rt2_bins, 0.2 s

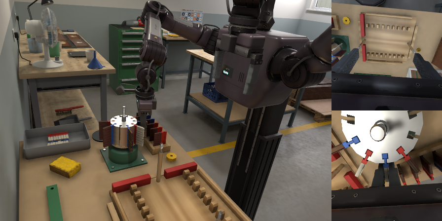R 473 -74 144, 0 0 -100, -30 -95 0, 7. L 375 239 423, 0 0 -100, 0 100 0, 110. Base. Camera 812 688 609, -45 -79 -43, -89 46 9

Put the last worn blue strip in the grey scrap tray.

0 128 128 144 128 128 128 255 128 128 128 128 128 128 0 128 128 128
